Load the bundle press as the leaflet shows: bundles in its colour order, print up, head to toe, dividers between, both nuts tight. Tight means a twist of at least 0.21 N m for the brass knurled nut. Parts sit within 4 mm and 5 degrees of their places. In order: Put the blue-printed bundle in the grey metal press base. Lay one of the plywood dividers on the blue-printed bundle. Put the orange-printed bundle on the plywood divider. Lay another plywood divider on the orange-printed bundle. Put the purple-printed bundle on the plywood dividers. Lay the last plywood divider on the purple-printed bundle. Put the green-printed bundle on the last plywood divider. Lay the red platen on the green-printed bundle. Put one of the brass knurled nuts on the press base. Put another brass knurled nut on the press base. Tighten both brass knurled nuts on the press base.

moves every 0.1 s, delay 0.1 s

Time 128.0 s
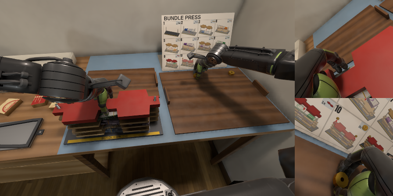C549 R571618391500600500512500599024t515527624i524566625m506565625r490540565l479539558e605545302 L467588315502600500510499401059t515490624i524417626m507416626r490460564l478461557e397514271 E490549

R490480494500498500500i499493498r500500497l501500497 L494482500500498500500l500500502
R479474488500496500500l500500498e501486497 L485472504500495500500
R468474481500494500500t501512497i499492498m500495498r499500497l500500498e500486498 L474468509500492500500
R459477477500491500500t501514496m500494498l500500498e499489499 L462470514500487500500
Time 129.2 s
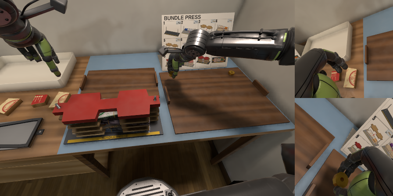C549 R528596367500600500480500598023t515527624i524566625m506565625r490541557l478541551e599532304 L426560333502600500558499418059t515490624i524417626m507416626r490460566l478461560e387510254 E490549

R455484474500490500500r499502499 L454478518500484501500
R455483474500490500500e475486509 L455478518500483501500
R455483474499491501500e473485508 L461481516500485501500
R455484474499491501500e471487508 L471485511500489501500
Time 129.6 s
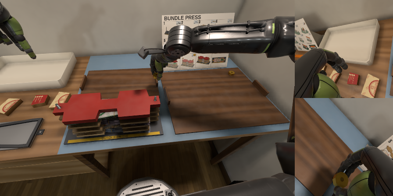C549 R506588355501600500464500593023t515527624i524566625m506565625r490543556l478542551e587526309 L403550342501600500578499438059t515490624i524417626m507416626r490460566l478461560e390510257 E490549

R455484474500490500500e470488508 L483490506501494501500
R455483474500490500500e468488507 L494495502501497501500
R455483474500490501500e467488505
R456485474500490501500
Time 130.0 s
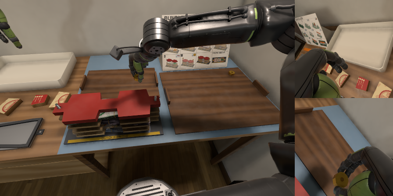C549 R489582345501600500453500588023t515527624i524566625m506565625r489543556l478542551e577521312 L396546345500600500583500444059t515490624i524417626m507416626r490460566l478461560e391509258 E490549

R456486474500490500500
R455488473500490500500
R454490473500490501500
R454493474500490501500e460496499
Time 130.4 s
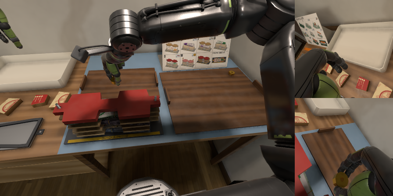C549 R469577333501600500440501580023t515527624i524566625m506565625r489543556l478542551e561518313 L397547345500600500583500445059t515490624i524417626m507416626r490460566l478461560e391509258 E490549

R455494474500490500500e459496496
R454494473501490500500e459500495
R454495473501490501500
R455496473500490501500e459514497
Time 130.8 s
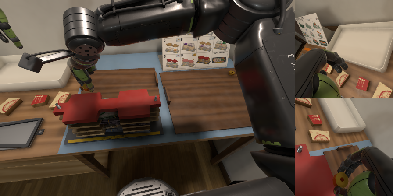C549 R446574320501600500427501568023t515527624i524566625m506565625r489543556l478542551e539517311 L397546345500600500583500445059t515490624i524417626m507416626r490460566l478461560e391509258 E490549

R459497476500491501500e462516496
R467500481500492501500e468511494
R478501486500495501500
R489502492500497501500
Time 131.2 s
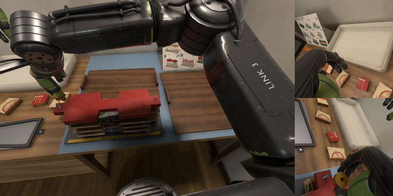C549 R430574311501600500419501559023t515527624i524566625m506565625r489543556l478542551e527522309 L397547345500600500583500445059t515490624i524417626m507416626r490460566l478461560e392509258 E490549

R496502496
hold
hold
hold
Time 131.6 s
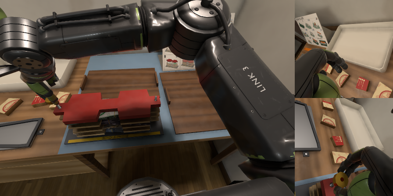C549 R427575309500600500418500557023t515527624i524566625m506565625r489543556l478542551e524523309 L397547345500600500583500445059t515490624i524417626m507416626r490460566l478461560e392509258 E490549

hold
hold
R503498500 L502498499
R504499500 L503498499
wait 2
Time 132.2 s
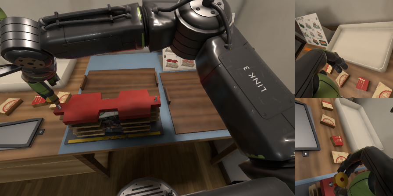C549 R427576309500600500418500557023t515527624i524566625m506565625r489543556l478542551e525523309 L397547345500600500583500445059t515490624i524417626m507416626r490460566l478461560e392509259 E490549

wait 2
R501500499
R501502499
R501504499
R502505499e498508502
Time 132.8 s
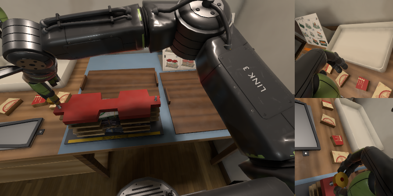C549 R427577309500600500418500557023t515527624i524566625m506565625r489543556l478542551e525524309 L397547345500600500583500445059t515490624i524417626m507416626r490460566l478461560e392509259 E490549

R502505499501500500500e498511503
R502504499e498510503
R501504499e498507502
R501505500e497505501
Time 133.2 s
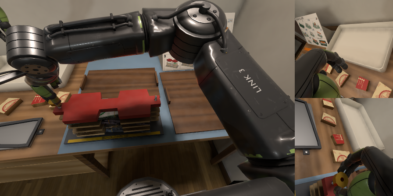C549 R427578309500600500418500557023t515527624i524566625m506564625r489543556l478542551e525526310 L397546345500600500583500445059t515490624i524417626m507416626r490460566l478461560e392509259 E490549

R501505499
R501504499
R502504499
R502504499
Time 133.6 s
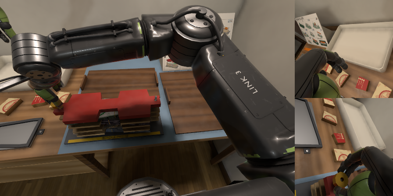C549 R427581309500600500418500557023t515527624i524566625m506564625r489543556l478542551e524528311 L397547345500600501583500445059t515490624i524417626m507416626r490460566l478461560e392509259 E490549

R501502500500500500500
hold
L501499500
hold
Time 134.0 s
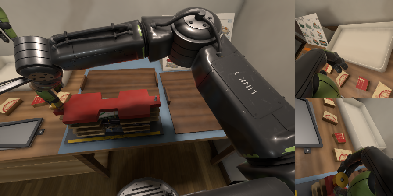C549 R427582309500600500418500557023t515527624i524566625m506564625r489543556l478542551e524529311 L397546345500600501583500445059t515490624i524417626m507416626r490460566l478461560e392509259 E490549

R501499500t501517495i499492498
hold
hold
hold
R501499499
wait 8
Rt501511497i499494498m500496498
Rt500503500i500499500m500499500
Rt500498500i500502500m500502500
Rt500497500i500504500m500504500
Rt500494500i500507500m500508500r500499501l500500501
